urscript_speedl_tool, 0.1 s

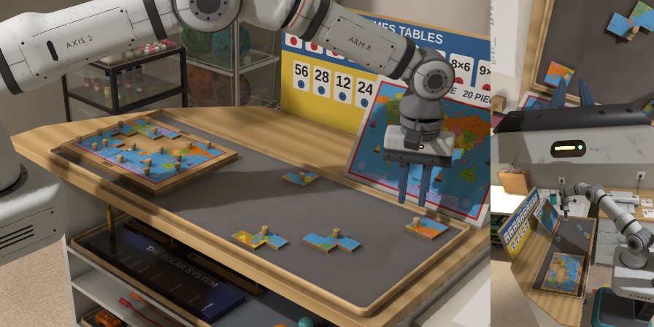R 286 599 1092, -1 100 0, -96 -1 28, 22. Base. Camera 667, 0 44 90, 100 0 0

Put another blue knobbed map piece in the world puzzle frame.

speedl(in_tool([0.005, -0.020, 0.005, 0.00, 0.00, 0.00]), a=5)
rq_move(203)
set_base([0.000, 0.000, 0.00])
